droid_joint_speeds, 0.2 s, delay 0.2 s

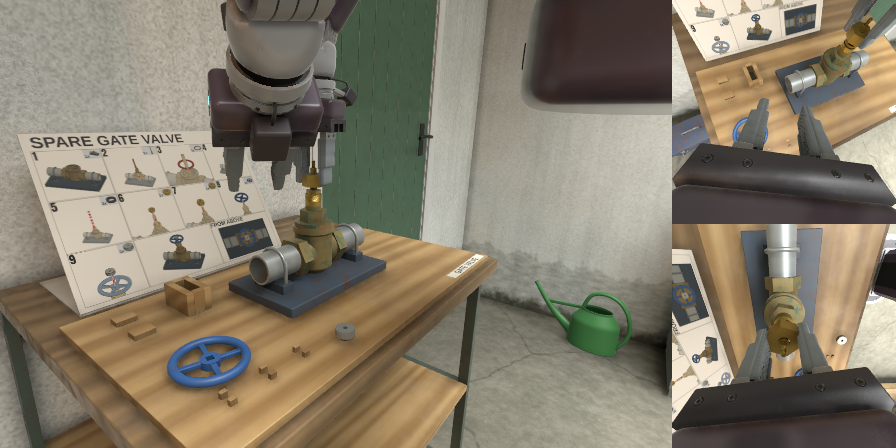R joints -24 49 20 75 0 36 -75, 488 4 202, 0 0 -100, -99 -16 0, 35. L joints 28 20 50 117 127 49 -8, 389 210 235, 60 -36 -71, -52 -85 -1, 38. Torso joints 870. Base. Camera 46 492 297, 60 -75 -26, -78 -63 2

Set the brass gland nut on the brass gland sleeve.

[0.00, 0.09, 0.02, -0.05, 0.00, -0.06, 0.00, 0.77, 0.00, 0.00, 0.00, 0.00, 0.00, 0.00, 0.00, 0.59, 0.000, 0.000, 0.000, 0.00]
